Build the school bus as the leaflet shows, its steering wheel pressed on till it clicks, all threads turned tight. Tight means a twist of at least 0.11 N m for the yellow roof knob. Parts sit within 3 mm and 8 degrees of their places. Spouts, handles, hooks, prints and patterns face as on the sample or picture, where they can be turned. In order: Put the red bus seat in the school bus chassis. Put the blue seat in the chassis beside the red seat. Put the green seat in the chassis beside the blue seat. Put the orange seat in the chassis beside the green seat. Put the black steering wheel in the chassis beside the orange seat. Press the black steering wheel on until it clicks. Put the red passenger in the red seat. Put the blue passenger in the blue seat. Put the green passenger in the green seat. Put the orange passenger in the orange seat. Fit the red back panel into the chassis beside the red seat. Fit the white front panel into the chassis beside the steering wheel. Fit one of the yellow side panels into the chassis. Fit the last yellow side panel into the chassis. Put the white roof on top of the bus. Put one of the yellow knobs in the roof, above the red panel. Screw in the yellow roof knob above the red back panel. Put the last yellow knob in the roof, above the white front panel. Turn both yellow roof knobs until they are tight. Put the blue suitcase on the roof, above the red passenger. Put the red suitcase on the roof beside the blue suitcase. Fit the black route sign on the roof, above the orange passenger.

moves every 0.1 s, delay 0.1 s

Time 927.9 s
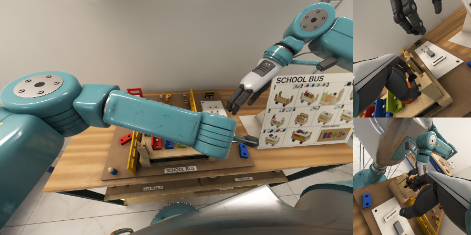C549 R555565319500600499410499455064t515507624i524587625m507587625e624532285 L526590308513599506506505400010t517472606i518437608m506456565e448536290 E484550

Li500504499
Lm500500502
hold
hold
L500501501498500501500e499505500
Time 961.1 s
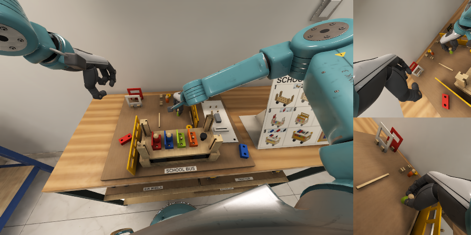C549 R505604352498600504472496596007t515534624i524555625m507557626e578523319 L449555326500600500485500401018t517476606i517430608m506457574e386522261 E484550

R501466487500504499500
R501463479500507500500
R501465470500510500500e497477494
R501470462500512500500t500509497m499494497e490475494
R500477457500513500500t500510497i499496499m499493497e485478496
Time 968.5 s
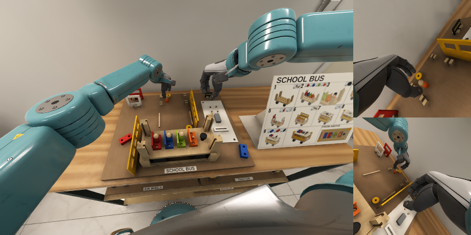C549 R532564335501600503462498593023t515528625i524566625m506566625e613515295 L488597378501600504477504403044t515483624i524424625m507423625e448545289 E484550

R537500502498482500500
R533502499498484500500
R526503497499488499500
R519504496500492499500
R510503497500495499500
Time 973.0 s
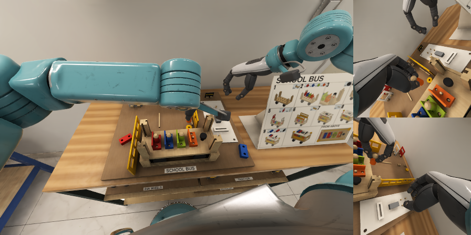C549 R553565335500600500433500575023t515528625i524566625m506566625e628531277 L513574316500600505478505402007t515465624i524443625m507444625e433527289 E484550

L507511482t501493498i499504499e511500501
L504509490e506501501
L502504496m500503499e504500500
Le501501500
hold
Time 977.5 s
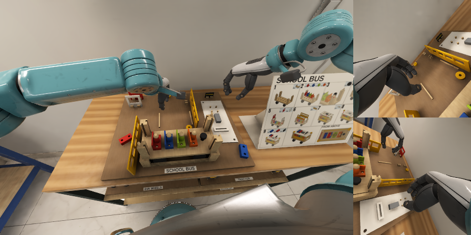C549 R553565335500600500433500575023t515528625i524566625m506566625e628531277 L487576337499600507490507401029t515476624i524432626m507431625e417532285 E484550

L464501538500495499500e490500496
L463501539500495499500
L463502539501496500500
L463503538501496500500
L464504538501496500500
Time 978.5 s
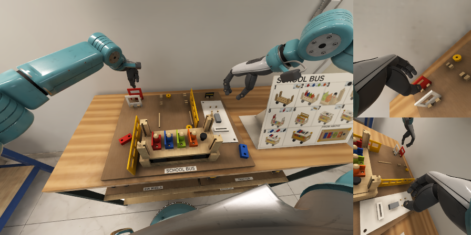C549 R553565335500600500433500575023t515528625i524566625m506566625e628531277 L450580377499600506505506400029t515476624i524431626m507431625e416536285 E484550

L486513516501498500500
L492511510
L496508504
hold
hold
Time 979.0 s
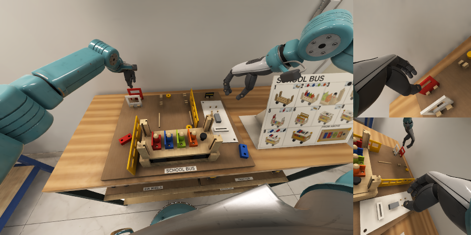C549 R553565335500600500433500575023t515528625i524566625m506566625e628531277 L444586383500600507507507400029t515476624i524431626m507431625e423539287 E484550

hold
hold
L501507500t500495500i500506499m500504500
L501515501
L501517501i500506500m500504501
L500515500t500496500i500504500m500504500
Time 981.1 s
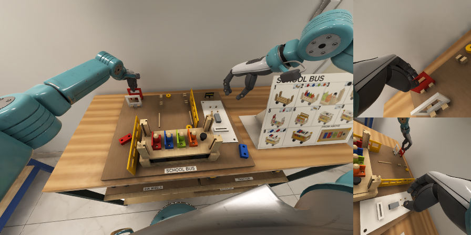C549 R553565335500600500433500575023t515528625i524566625m506566625e628531277 L444594384499600507507507401002t515463624i524446626m506445625e424544287 E484550

L500482500
L500476498
L501469496499502500500
L504463489499506500500e485479496
L507459482500510500500
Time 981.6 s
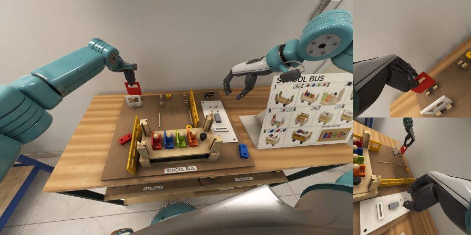C549 R553565335500600500433500575023t515528625i524566625m506566625e628531277 L444583383500600506506507400002t515463624i524446625m506445625e422538287 E484550

L509460473500515500500
L512463466500519500500
L514469461500522500500
L515474458499524500500
L516479455499525500500e474494483
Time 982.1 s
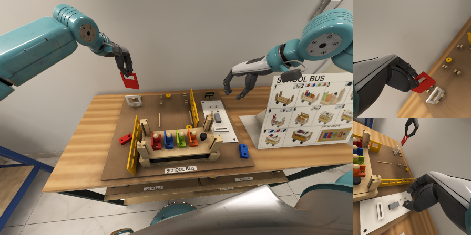C549 R553565335500600500433500575023t515528625i524566625m506566625e628531277 L450563368501600507478507403002t515463624i524446625m506445625e407530280 E484550

L517482454499526499500
L517486452499526499500
L518489452499527500500
L518491452499528500500
L518493451499528500500
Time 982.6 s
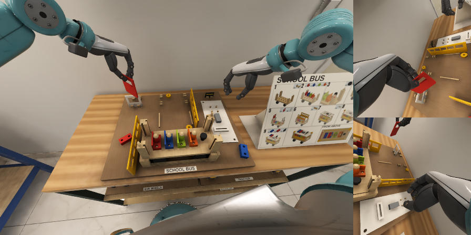C549 R553565335500600500433500575023t515528625i524566625m506566625e628531277 L459553343504600506436507423002t515463624i524446625m506445625e395529272 E484550

L518496451499528499500e491504492
L518499451499528499500
L518501453499526500500
L517503456499525500500
L514505463499522500500
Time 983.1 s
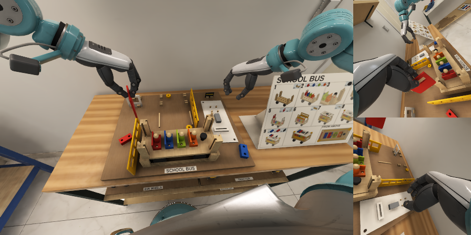C549 R553565335500600500433500575023t515528625i524566625m506566625e628531277 L468551318506600504407507463002t515463624i524446625m506445625e390532268 E484550

L511508470499518499500
L508510479499512499500
L505510487499507500500
L503506493499504500500
hold
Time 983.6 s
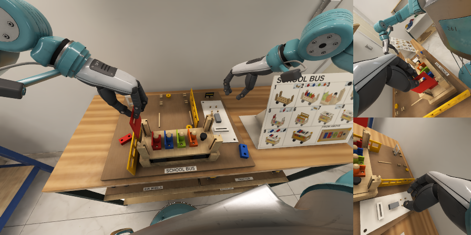C549 R553565335500600500433500575023t515528625i524566625m506566625e628531277 L473555303507600502401507490002t515463624i524446625m506445625e390537268 E484550

hold
Lt500498500i499503499
hold
hold
Lt500496499
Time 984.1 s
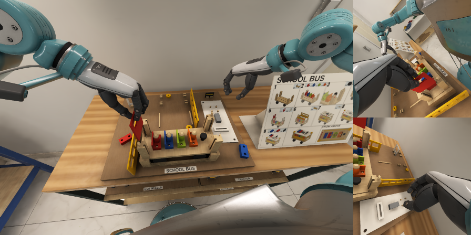C549 R553565335500600500433500575023t515528625i524566625m506566625e628531277 L473556302507600501401507492002t515464624i524447625m506445625e390537268 E484550

hold
hold
L500501501500497501500
L501501501500495503500
L501501500500494504500e500491500
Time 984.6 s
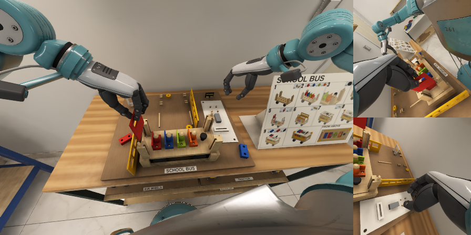C549 R553565335500600500433500575023t515528625i524566625m506566625e628531277 L473556303506600501401506490002t514463624i524447625m506445625e390537268 E484550

L501501500500495503500
hold
hold
L500500500500499500500
L500500500
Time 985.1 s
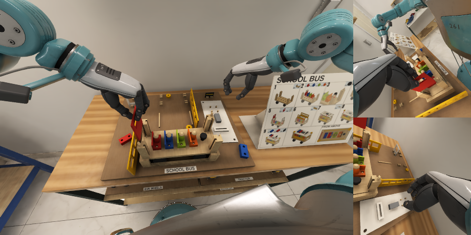C549 R553565335500600500433500575023t515528625i524566625m506566625e628531277 L473556303502600501401502484002t514463624i524447625m506445625e390535268 E484550

hold
hold
hold
L499501502496500500500
L499502503493499500500
L500504503
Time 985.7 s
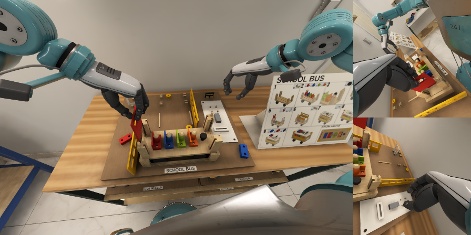C549 R553565335500600500433500575023t515528625i524566625m506566625e628531277 L473557303502600498402502482002t514463624i524447625m506445625e390535268 E484550

L500506501
L500506500
L500505500
L500503501
L500503502
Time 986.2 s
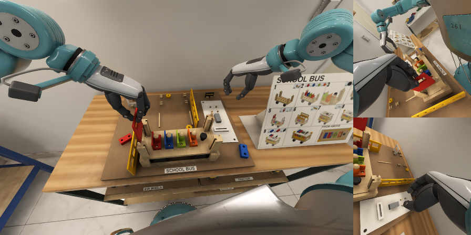C549 R553565335500600500433500575023t515528625i524566625m506566625e628531277 L473559304502600495402501482002t514463624i524447625m506445625e391536269 E484550

L500504499502500500500
L501505496504500500500
L500503497
hold
Lt502496499
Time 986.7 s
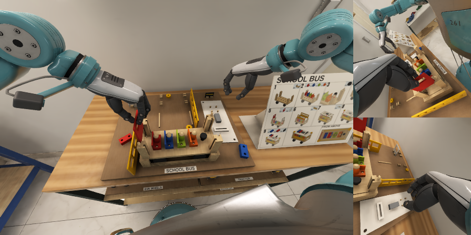C549 R553565335500600500433500575023t515528625i524566625m506566625e628531277 L473561303502600499402502482002t514463624i524447625m506445625e390537268 E484550

hold
L500500500
hold
hold
L500505499501501501500
L501510498502501501500
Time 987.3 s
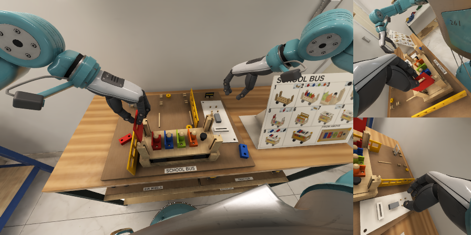C549 R553565335500600500433500575023t515528625i524566625m506566625e628531277 L473561303502600499402502482002t515463624i524447625m506445625e390537268 E484550

L500517498
L500523499
L500527500e496511495
L500527500
L500521500
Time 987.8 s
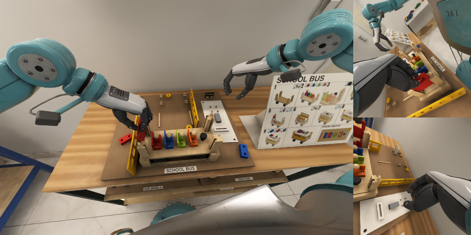C549 R553565335500600500433500575023t515528625i524566625m506566625e628531277 L473571303501600500402501483002t515463624i524447625m506445625e389542266 E484550

L500515500
L500508500
L500505500
hold
hold
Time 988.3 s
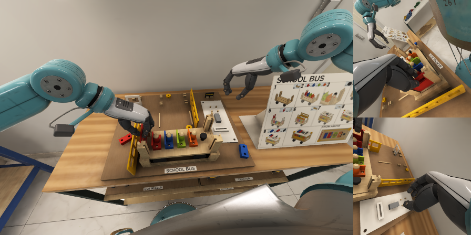C549 R553565335500600500433500575023t515528625i524566625m506566625e628531277 L473578303501600500402501483002t515463624i524447625m506445625e388545265 E484550

hold
Lt500496499
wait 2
L500500500t500498500i500501500m500501500
L500499500t501500500i500501500m500501500
Lt500501500i500499500m500499500
Lt500502500i500498500m500498500
Lt500502500i500497500m500497500
Lt500503500i500497500m500496500
Lt500508500i500490500m500491500
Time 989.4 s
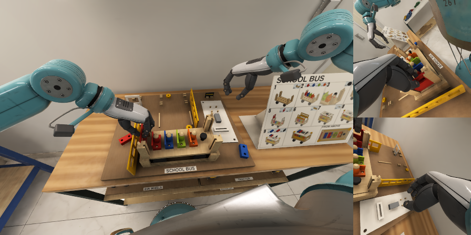C549 R553565335500600500433500575023t515528625i524566625m506566625e628531277 L473578303501600500402501483006t515465625i524445625m506443625e388545265 E484550

L500498500t500509500i500487500m500489500
L500492500
L499486503501498500500
L494484513501492500500
L489485525500484499500
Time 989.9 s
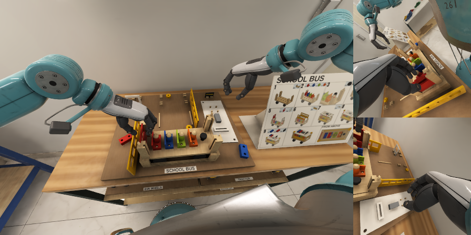C549 R553565335500600500433500575023t515528625i524566625m506566625e628531277 L473575303501600501402501482028t515475625i524432625m506432625e388544266 E484550

L485488535500477499500
L483492540500474499500
L482496543501473499500
L481499543501472499500e502492503
L481500543501472500500
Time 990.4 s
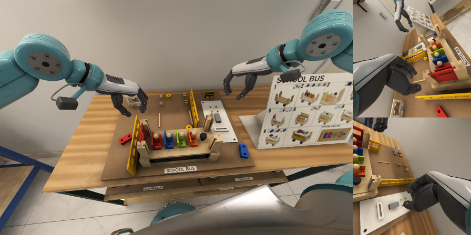C549 R553565335500600500433500575023t515528625i524566625m506566625e628531277 L466570321502600502417503445028t515475625i524431625m506431625e388540266 E484550

L481501544501472500500
L482504544502472499500
L482506544502471500500
L482508543501471500500
L482510543502472500500
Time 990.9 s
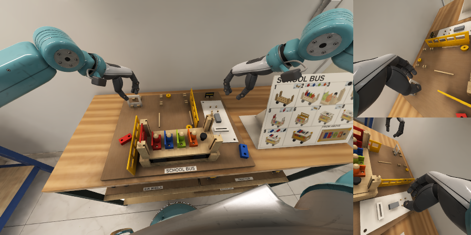C549 R553565335501600500433500575023t515528625i524566625m506566625e628531277 L456571345502600504455504411029t515475625i524431625m506431625e393538271 E484550

L482515541502474500500e520501515
L484519538501476500500e522502515
L488520530501480501500
L491522522501485501500
L495521513501491501500
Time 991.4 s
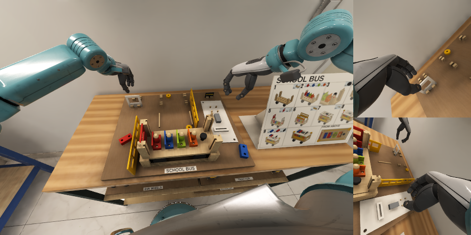C549 R553565335501600500433500575023t515528625i524566625m506566625e628531277 L447578365500600506499506400029t515475625i524431625m506431625e404539279 E484550

L498517506501496500500
L499510502
hold
hold
hold
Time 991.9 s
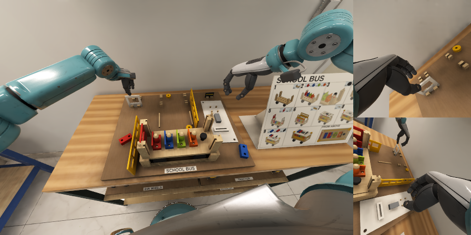C549 R553565335500600500433500575023t515528625i524566625m506566625e628531277 L445585369500600507508507401029t515475625i524431625m506431625e407542280 E484550

hold
L500508500t500493500i500505500m500505500
L500515500
L500518500t500493500i500506500m500505500
L500515500t500494500i500506500m500505500
L500512499t500495500i500506500m500505500
